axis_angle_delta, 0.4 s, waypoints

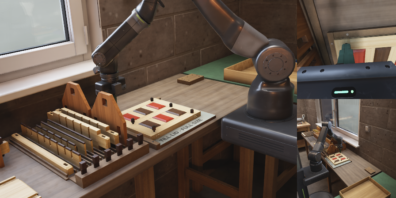R 557 265 859, 0 0 -100, -1 -100 0, 0. Base. Camera -434 1043 1359, 67 -66 -35, -71 -70 -6

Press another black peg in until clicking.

position: -0.1 0.0 -1.4; rotation: 0.98 -0.07 -0.17 0.2; gripper: 0.0
base: 0.0 0.0 0.0
